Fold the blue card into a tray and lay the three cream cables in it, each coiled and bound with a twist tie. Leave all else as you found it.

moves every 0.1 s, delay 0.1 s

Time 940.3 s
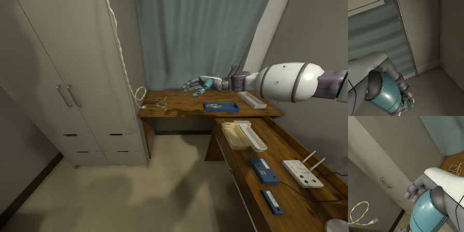C535 R521562397415534461458500591076t521510653i530606655m506606654e637525300 L445352375597474499499500400000t521456654i529437655m507441654e391466289 E500536

B463518503
B469515502
B475512502
B481509502
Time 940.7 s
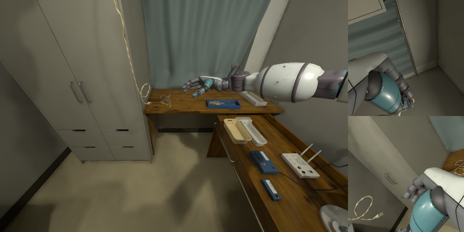C535 R521562397415534461458500591076t521510653i530606655m506606654e638525302 L444352375597474499499500400000t521456654i529437655m507441654e392466290 E500536

B487506501
B494503501
hold
hold
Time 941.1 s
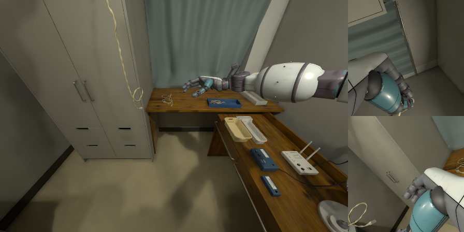C535 R521562397415534461458500591076t521510653i530606655m506606654e637525301 L445352375597474499499500400000t521456654i529437655m507441654e391466289 E500536

hold
hold
hold
hold
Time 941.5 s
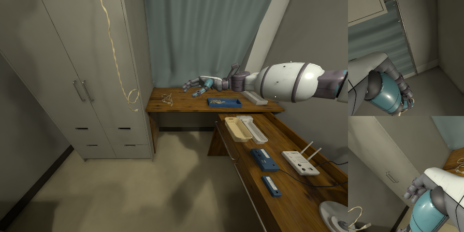C535 R521563397415534461458500591076t521510653i530606655m506606654e637524299 L445353376597474499499500400000t521456654i529437655m507440654e390466288 E500536

hold
hold
hold
hold
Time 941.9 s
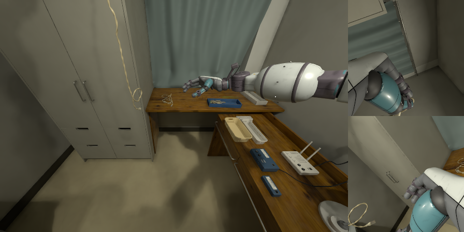C535 R521562397415534461458500591076t521510653i530606655m506606654e637525300 L445352376597474499499500400000t521456654i529437655m507441654e390466288 E500536

hold
E500499
E500486
E500465
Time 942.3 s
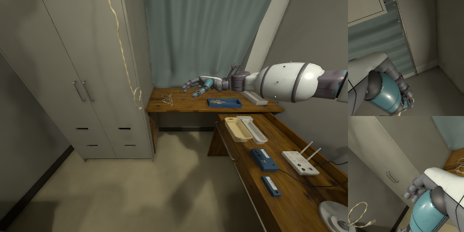C535 R521562397415534461458500591076t521510653i530606655m506606654e637525300 L445352376597474499499500400000t521456654i529437655m507441654e390466288 E500535

E500449
E500450
hold
hold
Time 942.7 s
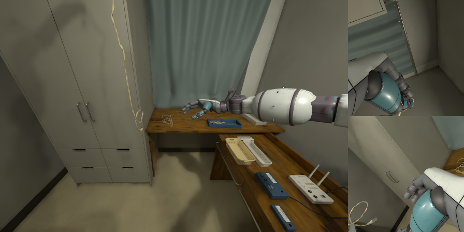C526 R521566396415534461458500591076t521510653i530606655m506606654e637528299 L445356375597474499499500400000t521456654i529437655m507441654e390469287 E500526

hold
hold
hold
hold
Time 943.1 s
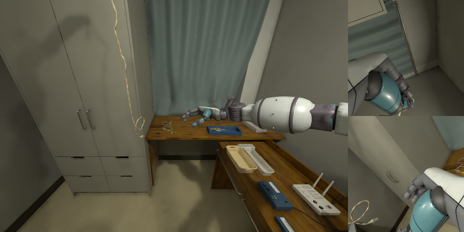C522 R521567396415534461458500591076t521510653i530606655m506606654e637529299 L445357374597474499499500400000t521456654i529437655m507441654e390470287 E500523

hold
hold
R501498502500500501500 L506523506
R502496505499501501500 L512546513500501501500
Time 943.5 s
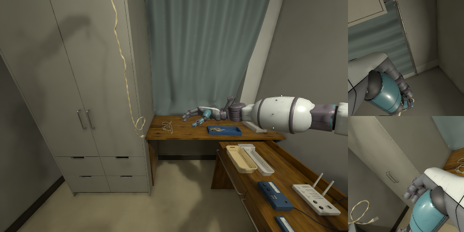C522 R521567396415534461458500591076t521510653i530606655m506606654e637529299 L445358374597474499499500400000t521456654i529437655m507441654e390470287 E500523

R502496507499501502500 L512560520e462543509
R501494508499501502500 L512558520e468537506
R502495506499501502500 L514558517500501501500e472537505
R503493505 L517557514500502502500e477536505
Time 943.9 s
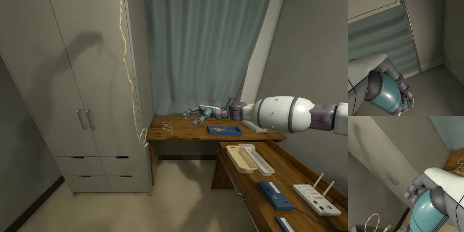C522 R523565398413532461459500591076t521510653i530606655m506606654e637530299 L450378380597475499499500400000t521456654i529437655m507441654e376486289 E500523

R504494504500501502500 L517557514e481534507
R504494505499501502500 L516557516e483534506
R503497506499501502500 L515558518500501501500e486534507
R502497507499501502500 L514559519500502502500e489531507
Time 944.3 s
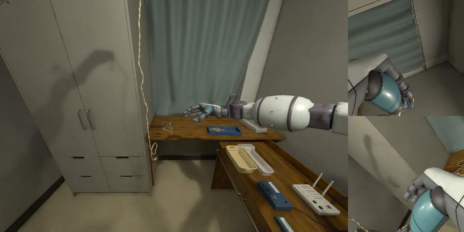C522 R523563400412529462461500592076t521510653i530606655m506606654e636530300 L457402387597476498498500400000t521456654i529437655m507441654e367501292 E500523

R502495507499501502500 L514557517e490529506
R503494506499501502500 L515556516e492530506
R503495504 L515557516500501501500e494531508
R503492505500501502500 L515553514501502501500e497529509
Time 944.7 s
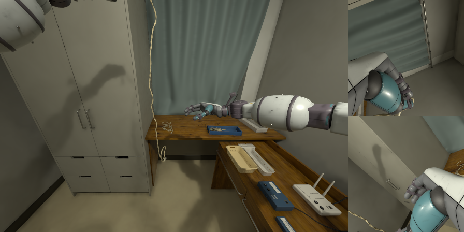C522 R525560403411526463462500592076t521510653i530606655m506606654e636531300 L464429394597478496496500400000t521456654i529437655m507441654e363513294 E500523

R502497505499501502500 L515558516e498532510
R502497507499501502500 L515559518500501501500e499533510
R503494507499501502500 L515557518500501501500e501530510
R503494506499501502500 L515556517500502501500e502530509
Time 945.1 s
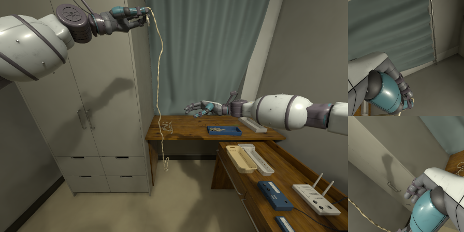C522 R526558405410523464463500593076t521510653i530606655m506606654e635531301 L470453401598479494494500400000t521456654i529437655m507441654e361526298 E500523

R503495505499501502500 L515556516e504532510
R503495505 L515557515500501501500e505534510
R503495506500501502500 L515557516500501501500
R502495506499501502500 L515558517499501501500
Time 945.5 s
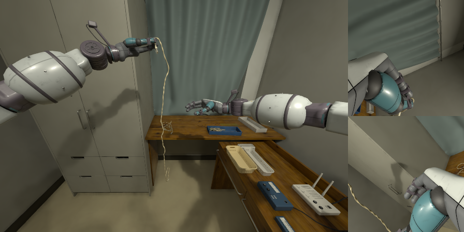C522 R527556408409521465464500593076t521510653i530606655m506606654e634531302 L475474407598480493493501400000t521456654i529437655m507441654e362540302 E500523

R502495506499501502500 L515557517499501501500
R502494506499501502500 L515555517500501501500
R503495505499501502500 L515556516500501501500e513537509
R503496505 L514553515500501501500e513534508
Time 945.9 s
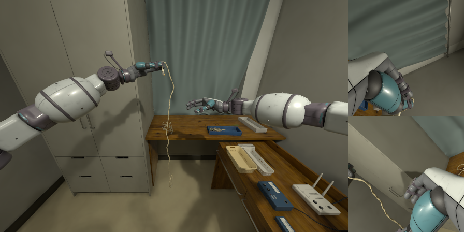C522 R528553411408518466465500594076t521510653i530606655m506606654e634532302 L482501415598482492491500400000t521456654i529437655m507441654e367555306 E500523

R501497503500500501500 L509534510e509522505
R500499501500500501500
L500499499
hold
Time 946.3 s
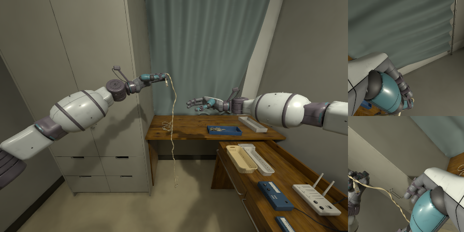C522 R528552411407516466466500594076t521510653i530606655m506606654e633532302 L485513418598483491491500400000t521456654i529437655m507441654e371565308 E500523

hold
hold
hold
R500501501 L500499501
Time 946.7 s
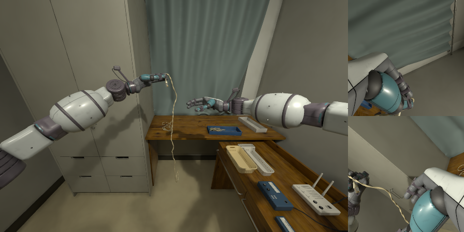C522 R528552412407516466466500594076t521510653i530606655m506606654e633532303 L485513418598483491491500400000t521456654i529437655m507441654e370565308 E500523

hold
L501499500
hold
hold
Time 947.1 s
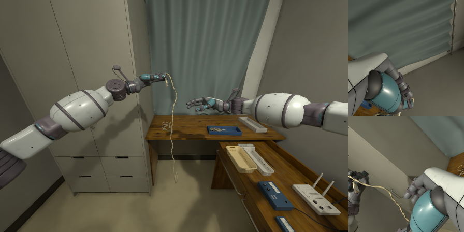C522 R528552412407516466466500594076t521510653i530606655m506606654e633532303 L486512418598483491491500400000t521456654i529437655m507441654e371564308 E500523

hold
hold
hold
hold
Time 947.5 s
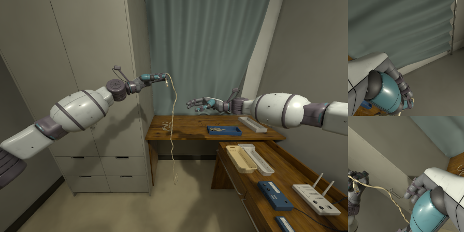C522 R528553412407516466466500594076t521510653i530606655m506606654e633532303 L486513418598483491491500400000t521456654i529437655m507441654e371565308 E500523

hold
hold
hold
hold
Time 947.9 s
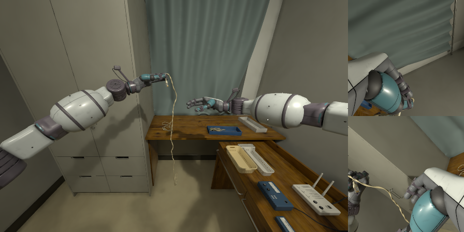C522 R528552412407516466466500594076t521510653i530606655m506606654e633532303 L486513418598483491491500400000t521456654i529437655m507441654e371565308 E500523

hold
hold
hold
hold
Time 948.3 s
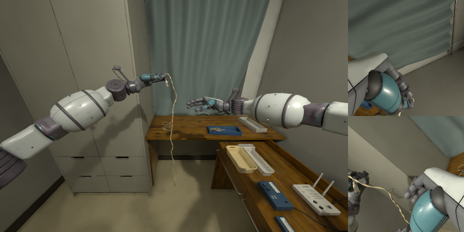C522 R528552412407516466466500594076t521510653i530606655m506606654e633532303 L486513418598483491491500400000t521456654i529437655m507441654e371565308 E500523

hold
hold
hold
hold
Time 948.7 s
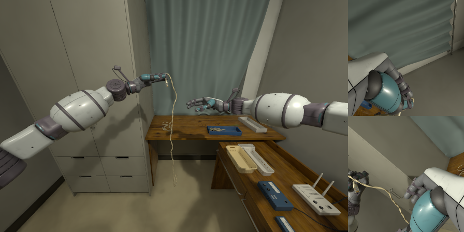C522 R528552412407516466466500594076t521510653i530606655m506606654e633532303 L486513418598483491491500400000t521456654i529437655m507441654e371565308 E500523

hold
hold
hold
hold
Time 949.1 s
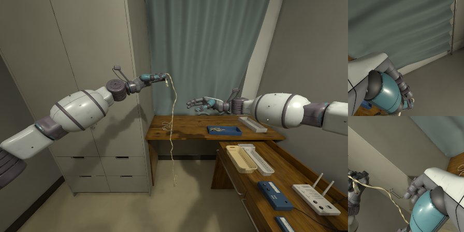C522 R528552412407516466466500594076t521510653i530606655m506606654e633532303 L486513418598483491491500400000t521456654i529437655m507441654e371565308 E500523

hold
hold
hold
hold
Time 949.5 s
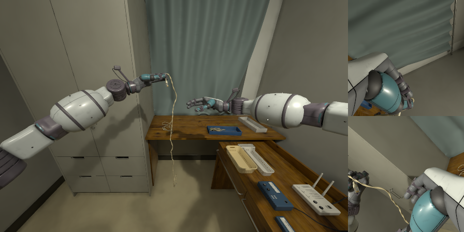C522 R528552412407516466466500594076t521510653i530606655m506606654e633532303 L486513418598483491491500400000t521456654i529437655m507441654e371565308 E500523

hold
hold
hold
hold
R484505508
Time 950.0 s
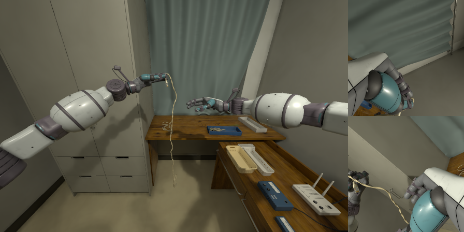C522 R528552412407516466466500594076t521510653i530606655m506606654e633532303 L486513418598483491491500400000t521456654i529437655m507441654e371565308 E500523

R468510516e475497521
R458513518e469496525
R458510515
R459509507
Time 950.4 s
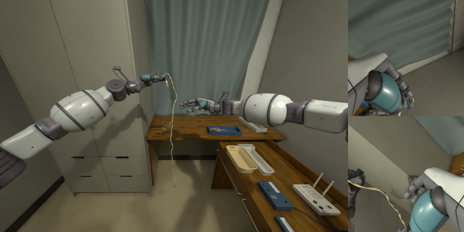C522 R518555417407516466465500594076t521510653i530606655m506606654e625532310 L486513418598483491491500400000t521456654i529437655m507441654e370565309 E500523

R460506500
R461504497
R462504496
R475503498
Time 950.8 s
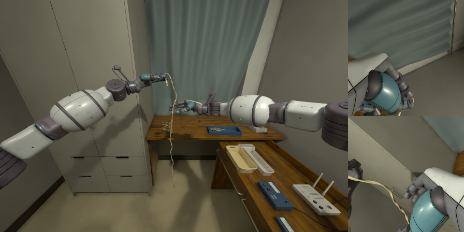C522 R499559418407516466465500594076t521510653i530606655m506606654e616534316 L486512418598483491491500400000t521456654i529437655m507441654e370565309 E500523

hold
hold
Rt500504500i500498500m500498500
Rt500507500i500495500m500495500
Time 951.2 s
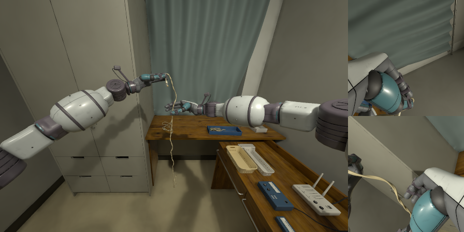C522 R495559418407516466466500594076t521510653i530606655m506606654e614534318 L486513418598483491491500400000t521456654i529437655m507441654e371565308 E500523

hold
R499500500t500505500i500495500m500495500
Rt500504500i500495500m500495500
Ri500495500m500495500
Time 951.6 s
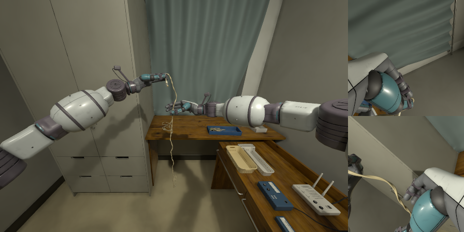C522 R495559418407516466466500594064t521517653i530600655m506601655e614534318 L486513418598483491491500400000t521456654i529437655m507441654e371565308 E500523

R500500500t500503500i500495500m500495500
Rt500503500i500495500m500495500
Rt500504500i500495500m500495500
Rt500504500i500495500m500495500
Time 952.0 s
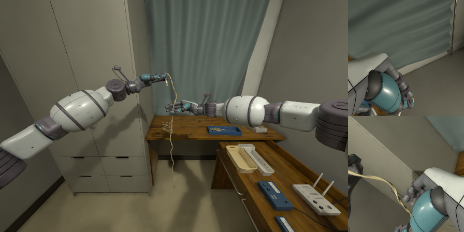C522 R495559418407516466466500594054t521520653i529594655m506594655e614534318 L486513418598483491491500400000t521456654i529437655m507441654e371565309 E500523

Rt500504500i500495500m500495500
Rt500504500i500495500m500495500
Rt500504500i500495500m500495500
Rt500504500i500495500m500495500
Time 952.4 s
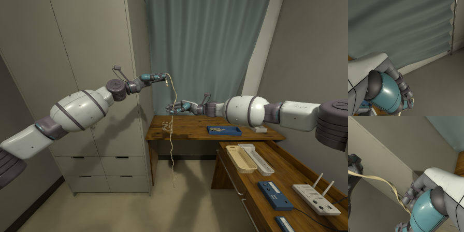C522 R495559418407516466466500594044t521524653i529589655m506589655e614534318 L486513418598483491491500400000t521456654i529437655m507441654e371565308 E500523

Rt500504500i500495500m499495500
Rt500504500i500495500m499495500
Rt500504500i500495500m500495500
Rt500505500i500495500m500495500
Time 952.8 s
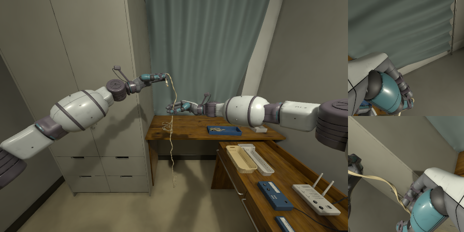C522 R495559418407516466466500594034t521529653i529583655m506583655e614534318 L486513418598483491491500400000t521456654i529437655m507441654e371565308 E500523

Rt500505500i500495500m500495500
Rt500505500i500495500m500495500
Rt500505500i500495500m500495500
Rt500505500i500495500m500495500
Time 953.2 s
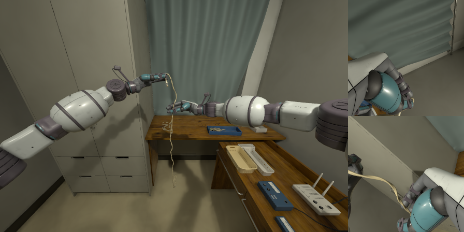C522 R495559418407516466466500594021t522535653i529576655m506576655e614534318 L486513418598483491491500400000t521456654i529437655m507441654e371565308 E500523

Rt500505500i500494500m500495500
Rt500505500i500494500m500495500
Rt500505500i500494500m500494500
Rt500505500i500494500m500494500
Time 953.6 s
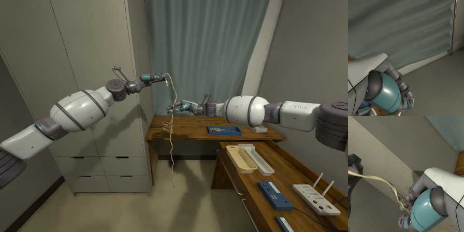C522 R495559418407516466466500594010t522540653i529570655m506571655e614534318 L486513418598483491491500400000t521456654i529437655m507441654e371565308 E500523

Rt499505500
Rt499505500
Rt500505500
Rt500506500m500499500
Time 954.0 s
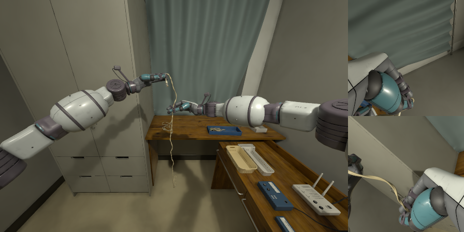C522 R495559418407516466466500594000t521546653i529564655m506565655e614534318 L486513418598483491491500400000t521456654i529437655m507441654e371565308 E500523

Rt500506500i500496499m500496500
Rt500506500
Rt500504499i500496499m500499500
Rt501512496i500491497m500497498
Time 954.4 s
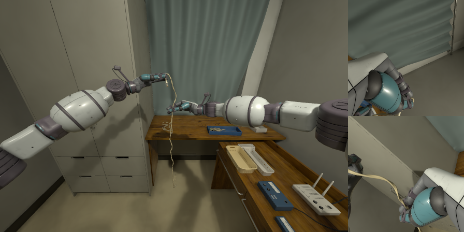C522 R495559418407516466466500594000t521550655i530565655m506562655e614534318 L486513418598483491491500400000t521456654i529437655m507441654e371565308 E500523

Rt502519493i499486495m501494497
Rt503524491i499482493m501492496
Rt503523491
hold
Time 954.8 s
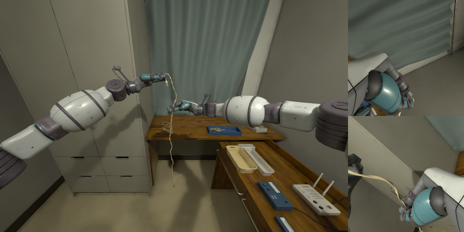C522 R495559418407516466466500594000t520551654i529563655m506560654e614534318 L486513418598483491491500400000t521456654i529437655m507441654e371565308 E500523

hold
hold
hold
hold
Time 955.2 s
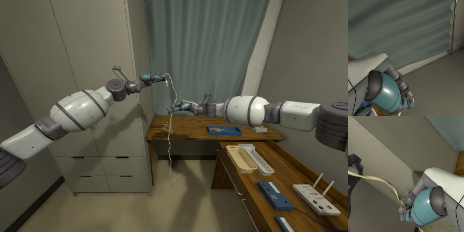C522 R495559418407516466466500594000t521551654i530563655m506560654e614534318 L486513418598483491491500400000t521456654i529437655m507441654e371565308 E500523

hold
hold
hold
hold
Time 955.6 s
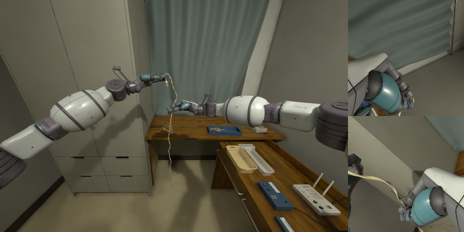C522 R495559418407516466466500594000t521551654i530563655m506560654e614534318 L486513418598483491491500400000t521456654i529437655m507441654e371565308 E500523

hold
hold
hold
hold
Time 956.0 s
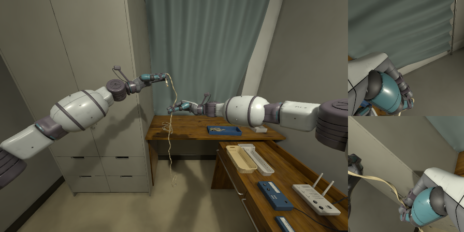C522 R495559418407516466466500594000t521551654i530563655m506560654e614534318 L486513418598483491491500400000t521456654i529437655m507441654e371565308 E500523

hold
hold
hold
hold
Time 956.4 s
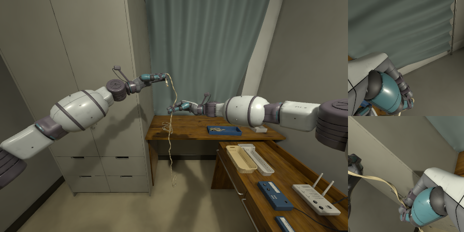C522 R495559418407516466466500594000t521551654i530563655m506560654e614534318 L486513418598483491491500400000t521456654i529437655m507441654e371565308 E500523

hold
hold
R500499500
hold
hold
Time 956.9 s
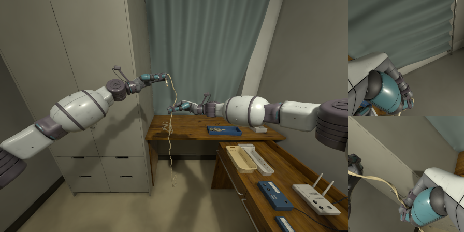C522 R495559418407516466466500594000t521551654i530563655m506560654e614534318 L486513418598483491491500400000t521456654i529437655m507441654e371565308 E500523

hold
hold
hold
hold
